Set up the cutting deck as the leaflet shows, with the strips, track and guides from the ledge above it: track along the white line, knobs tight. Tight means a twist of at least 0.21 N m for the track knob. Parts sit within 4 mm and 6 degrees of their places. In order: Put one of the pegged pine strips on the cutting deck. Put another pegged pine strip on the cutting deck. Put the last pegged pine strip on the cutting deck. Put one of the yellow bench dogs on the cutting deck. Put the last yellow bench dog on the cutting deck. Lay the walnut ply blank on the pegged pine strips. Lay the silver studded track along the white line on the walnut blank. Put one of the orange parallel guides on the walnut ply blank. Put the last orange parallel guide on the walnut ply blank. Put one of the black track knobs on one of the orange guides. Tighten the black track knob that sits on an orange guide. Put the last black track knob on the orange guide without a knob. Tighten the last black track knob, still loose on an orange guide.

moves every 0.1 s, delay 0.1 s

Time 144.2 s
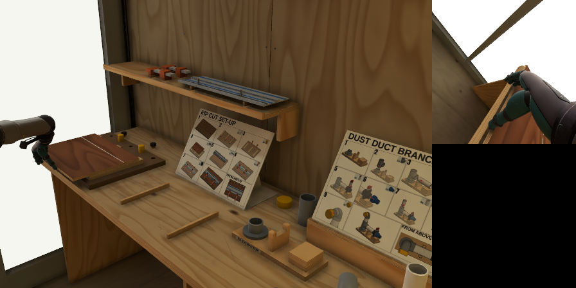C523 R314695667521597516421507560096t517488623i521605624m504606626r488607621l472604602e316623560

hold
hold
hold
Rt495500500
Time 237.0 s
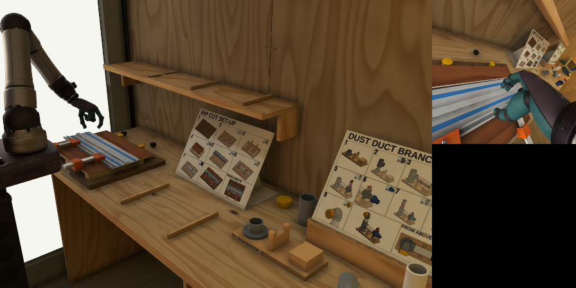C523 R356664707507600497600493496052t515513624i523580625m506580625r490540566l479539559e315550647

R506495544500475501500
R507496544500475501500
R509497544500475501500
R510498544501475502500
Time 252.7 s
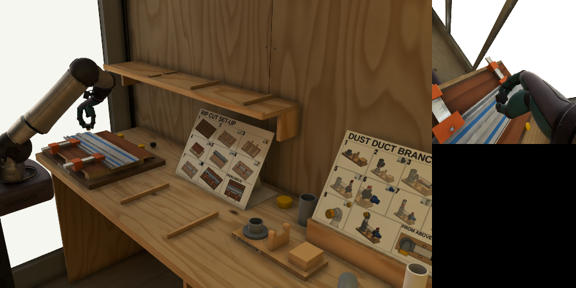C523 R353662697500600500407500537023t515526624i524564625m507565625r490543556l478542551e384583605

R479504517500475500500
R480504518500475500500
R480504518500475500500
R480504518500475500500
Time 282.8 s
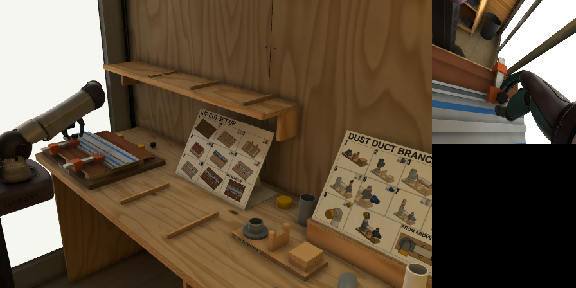C523 R329682720500600501413501451040t515520624i524574625m506575625r490540565l479539559e375616650

Rm500499500
Rt500499500i500501500
R500499499500499500500
hold
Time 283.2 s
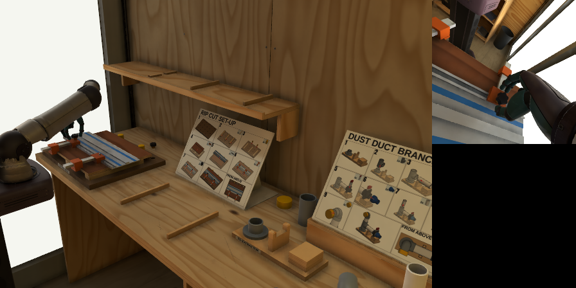C523 R329682719500600500421500439040t515519624i524574626m506574625r490540566l479539560e370619654

hold
R500498499
R501498500t500505500i500495500m500496500
hold
Ri500495500m500496500
Rt500504500i500495500m500496500
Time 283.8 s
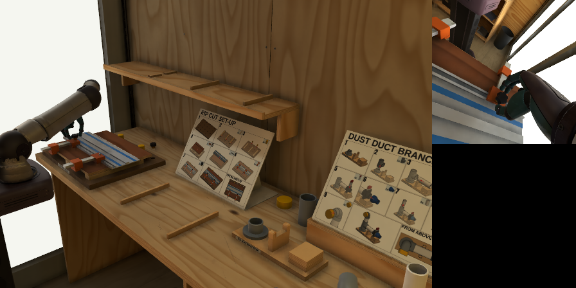C523 R329682720500600500421500439033t515522624i524571625m506571625r490540566l479539560e370619655

Ri500495500m500496500
Rt500504500i500495500m500496500
Rt500499500i500499500m500496500
Rt500501500i500498500m500501500
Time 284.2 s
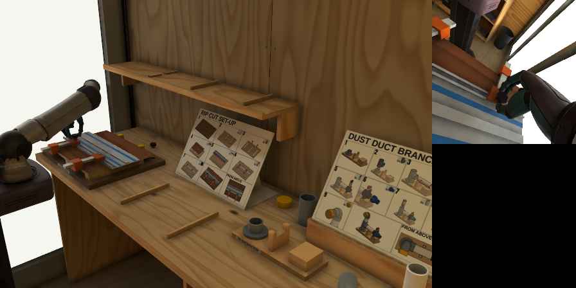C523 R329682720500600500421500439027t515524625i524566626m506567625r490540566l479539560e370619655

R500499499t500504499i500497499m500500499r500500499l500500499
Rr500500498l500501498
R500499499500502499500t500505499m500498500r500500497
R500499499500516499500l501501498
R500498499500531500500r500501498l501500498
R501498499501544500500e533485469
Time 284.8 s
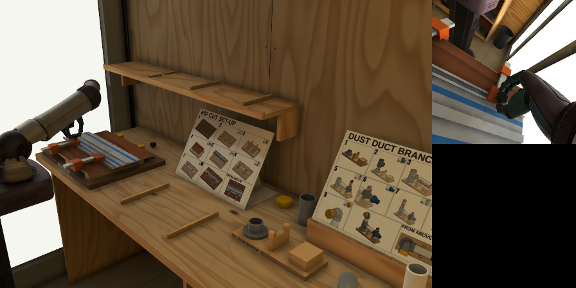C523 R329682720501600500419500442026t515525624i524566626m506567625r490540563l478540557e370618654

R501498499501550501500
R501498499501552501500
R501498499501553501500t502503499i499496499m500498499r500500499
R501498499500553501500
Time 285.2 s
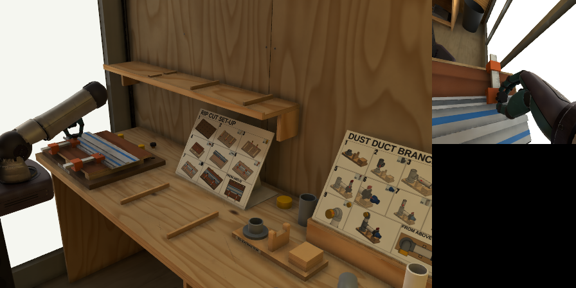C523 R330682720501600500400501494025t514526624i524566626m506567625r490541562l479540556e382610641

R501498499500553501500
R501499499501553500500
R501499499501553500500
R500499499501552500500
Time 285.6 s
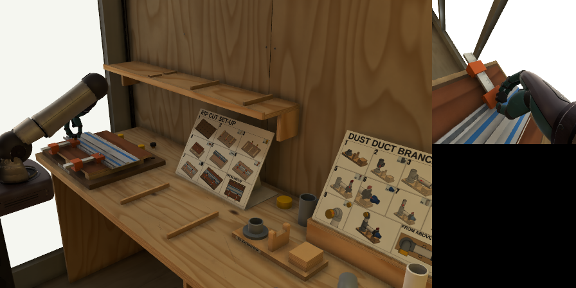C523 R330682720501600499410501543025t515526624i524566625m506566625r490541561l479540556e383600633

R500500499501552500500
R500500498501552500500
R500500498501552500500
R501499498501548500500e409454501
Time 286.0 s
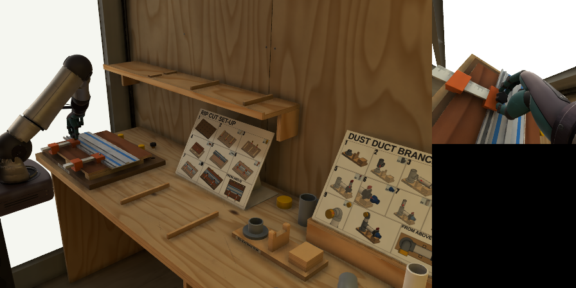C523 R330682720501600499447502585025t515525624i524565625m506566625r490541561l479540556e369582628

R501498499502543500500
R501498499501539500500e412477503
R501498499501537500500e413486504
R501497499501537499500e417493503
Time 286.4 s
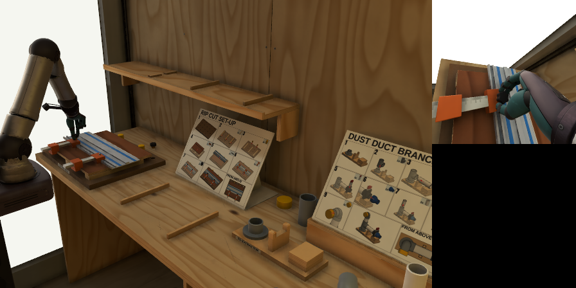C523 R330683720500600499494501600025t515526624i524565625m506566625r490541561l479540556e341569629

R501498499500538499500
R501498499500543499500e423507503
R501498499500547499500
R501498499501551498500
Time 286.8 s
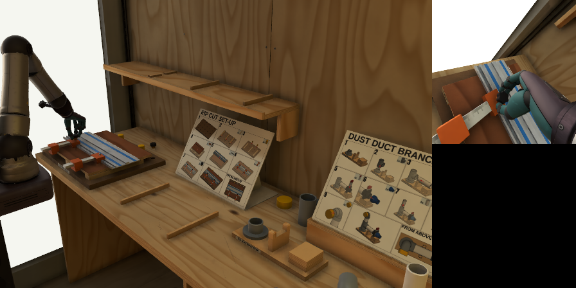C523 R330682720499600499534501594025t515526624i524565625m506566625r490541561l479540556e317568631

R500498499501552498500
R500498499501553498500
R500498499501553499500e467526518
R500499499500553499500
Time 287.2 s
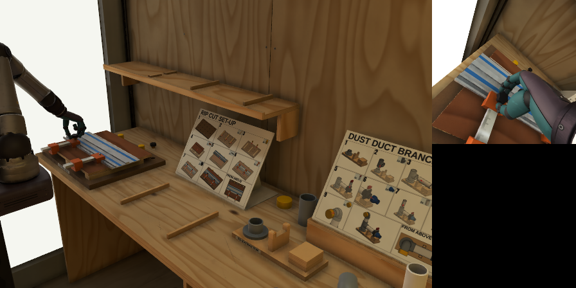C523 R330682720500600500578500562025t515525624i524565625m506566625r490541561l479540556e298574633

R500499499500552500500
R500499499500552500500
R500499499500552500500
R500500499500553500500
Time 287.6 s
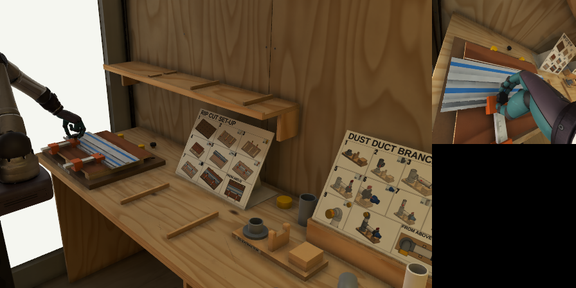C523 R330682720501600501600499503025t515525624i524565625m506566625r490541561l479540556e290585643

R500500499500553500500
R500500499500552501500
R500500499500547501500
R500500499499533501500
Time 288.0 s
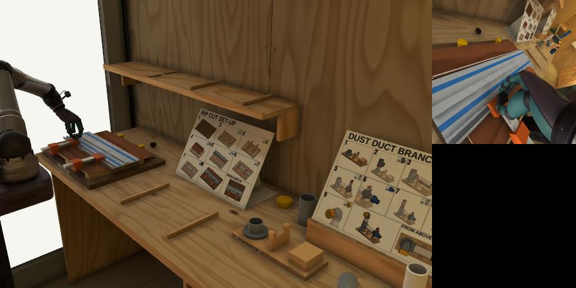C523 R330682720501600501589499454025t514525624i524565625m506566625r490541561l479540556e291594650

hold
hold
R500499499
hold
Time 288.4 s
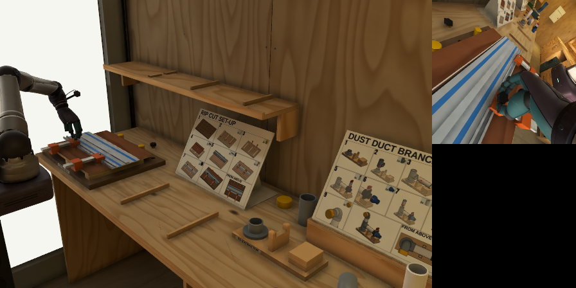C523 R330682720501600500572499431025t514525624i524565625m506566625r490541561l479540556e294599656

hold
Rt501503500i500499500
Rt500501500m500499500
Rt500498500i500502500m500502500
Rt500497500i500502500m500503500
Ri500502500
Rt501500500
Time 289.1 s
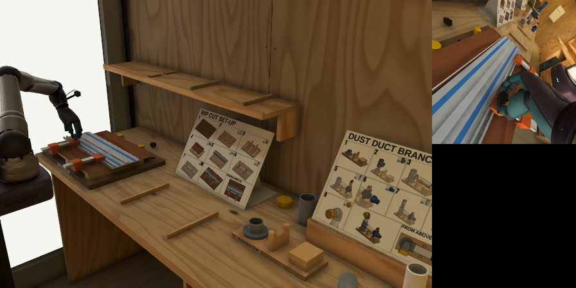C523 R330682720501600500572499431029t514524624i524567625m506568625r490541561l479540556e295600656

R499499498501494500500t500495500i500509500m500507500r500500501l500500501
R498499499501473500500r500500502l500500502
R496499500500451500500t500495500r500499503
R496499499500434500500r500500502l500500502
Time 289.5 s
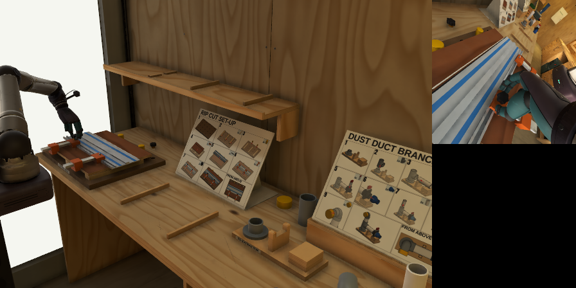C523 R330682720500600500577500436039t514520624i524574626m506574625r490541562l479540557e294598654

R496499497500426500500r500500502
R497498496500423499500i499500500r500500502l500500501
R498498495500423499500
R498499495500423499500l500499501
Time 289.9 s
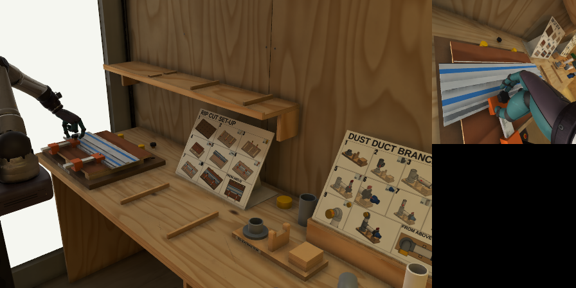C523 R329682720500600500600500504043t515518624i524576626m506576625r490540565l478540559e290584642

R498499495500425500500
R499499495501433500500
R500498496501441500500
R500498496501448500500
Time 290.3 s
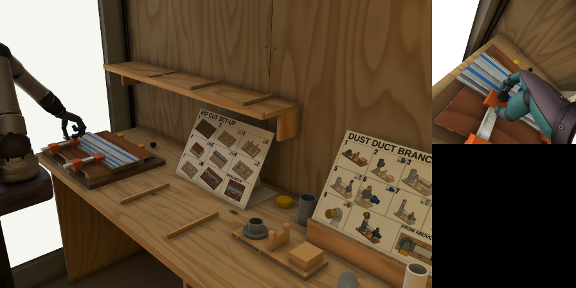C523 R329682719500600499567501575043t515518624i523576625m506576625r490540566l478539560e301572632

R501498498501455500500e574488496
R502497498501460501500e578495496
R502497499501464501500
R503497499501465501500
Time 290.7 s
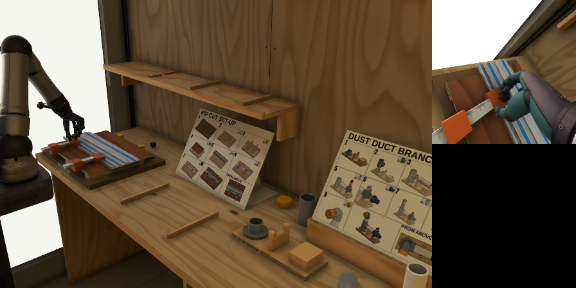C523 R329683718501600498520501598043t515518624i523576625m506576625r490540566l478539560e322567630

R503496500501464501500e591517495
R503496500501461501500e595527494
R503495501501458501500e595538494
R503495501501454501500e596552496
